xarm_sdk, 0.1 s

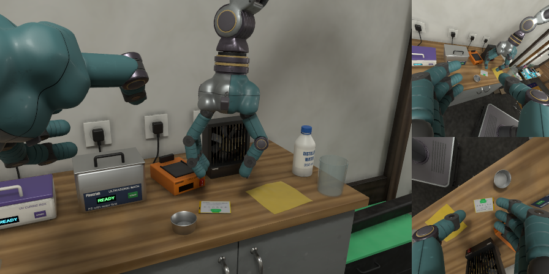R 641 -238 930, 1 13 -99, 97 24 4, 80, tips 0 -55 232, 37 53 235, 0 53 235, -37 53 235. L 717 135 1161, 18 -89 -42, -84 -36 40, 99, tips 0 65 232, 37 -62 234, 0 -62 234, -37 -62 234. Camera 381 527 1295, 35 -87 -34, -93 -38 0
right.set_servo_cartesian([640.9, -238.1, 929.6, 177.5, -6.9, 104.0])
right.set_gripper_position(338)
right.move_thumb(0.0, -55.0, 232.1)
right.move_index(36.8, 52.9, 234.5)
right.move_middle(0.0, 53.4, 234.9)
right.move_ring(-36.8, 53.0, 234.5)
left.set_servo_cartesian([717.5, 135.3, 1161.3, 136.7, -54.5, -29.4])
left.set_gripper_position(416)
left.move_thumb(0.0, 64.6, 231.8)
left.move_index(36.8, -62.3, 234.5)
left.move_middle(0.0, -62.3, 234.5)
left.move_ring(-36.8, -62.3, 234.5)

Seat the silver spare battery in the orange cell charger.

right.set_servo_cartesian([645.3, -230.6, 905.0, 178.2, -3.3, 107.4])
right.set_gripper_position(340)
right.move_thumb(0.0, -55.6, 232.1)
right.move_index(36.9, 53.0, 235.0)
right.move_middle(0.0, 53.0, 235.0)
right.move_ring(-36.9, 53.0, 235.0)
left.set_servo_cartesian([717.3, 135.4, 1161.5, 136.7, -54.6, -29.5])
left.set_gripper_position(420)
left.move_thumb(0.0, 65.2, 231.8)
left.move_index(36.9, -62.8, 234.5)
left.move_middle(0.0, -62.8, 234.5)
left.move_ring(-36.9, -62.8, 234.5)
